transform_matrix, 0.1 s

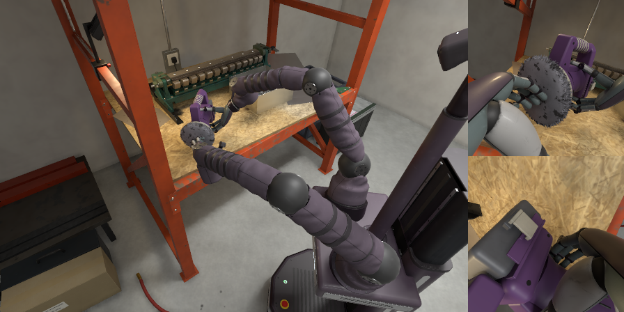R 724 -422 189, 96 25 -8, -7 -6 -100, 83, tips 12 -6 142, 20 90 141, 5 94 140, -11 97 136, -27 91 121. L 629 -245 169, -22 -81 -55, -91 37 -18, 114, tips 15 25 137, 21 -109 140, 4 -109 140, -13 -110 136, -28 -111 118. Camera 392 591 922, 13 -72 -68, -99 -17 -1
right matrix: 0.258 -0.067 0.964 0.724 -0.965 -0.062 0.254 -0.422 0.043 -0.996 -0.080 0.189; gripper: 0.083; thumb: 0.012 -0.006 0.142; index: 0.020 0.090 0.141; middle: 0.005 0.094 0.140; ring: -0.011 0.097 0.136; little: -0.027 0.091 0.121
left matrix: -0.346 -0.911 -0.224 0.629 -0.459 0.373 -0.806 -0.245 0.818 -0.176 -0.547 0.169; gripper: 0.114; thumb: 0.015 0.025 0.137; index: 0.021 -0.109 0.140; middle: 0.004 -0.109 0.140; ring: -0.013 -0.110 0.136; little: -0.028 -0.111 0.118

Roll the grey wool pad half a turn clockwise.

right matrix: 0.260 -0.065 0.964 0.724 -0.965 -0.060 0.256 -0.420 0.042 -0.996 -0.079 0.191; gripper: 0.069; thumb: 0.009 0.024 0.142; index: 0.021 0.067 0.137; middle: 0.004 0.079 0.138; ring: -0.012 0.089 0.136; little: -0.027 0.088 0.121
left matrix: -0.353 -0.907 -0.231 0.641 -0.455 0.382 -0.804 -0.244 0.818 -0.178 -0.547 0.192; thumb: 0.015 0.024 0.137; index: 0.023 -0.111 0.140
